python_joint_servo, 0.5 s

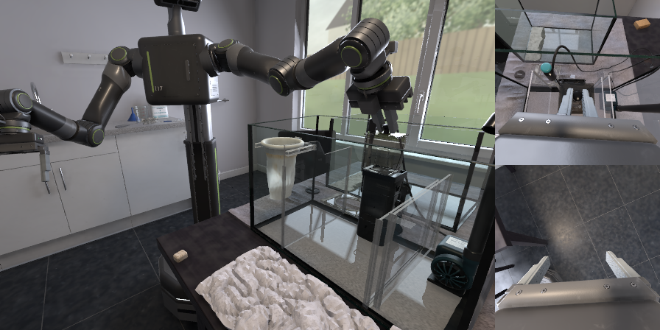R joints 34 14 88 22 -100 165, 632 -237 964, 33 14 -93, 44 -90 2, 110. L joints 56 48 35 -8 -108 96, 523 691 1084, -41 47 -79, 75 66 0, 17. Torso joints 797. Camera 1115 453 1177, -94 -15 -31, -15 99 -3
right.servo_j([0.590, 0.248, 1.539, 0.385, -1.749, 2.872])
right.gripper.move(0.110)
left.servo_j([0.976, 0.842, 0.604, -0.132, -1.891, 1.670])
left.gripper.move(0.017)
torso.move(0.797)

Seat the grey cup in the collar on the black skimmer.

right.servo_j([0.590, 0.248, 1.541, 0.384, -1.750, 2.872])
left.servo_j([0.952, 0.859, 0.641, -0.104, -1.913, 1.659])
left.gripper.move(0.001)
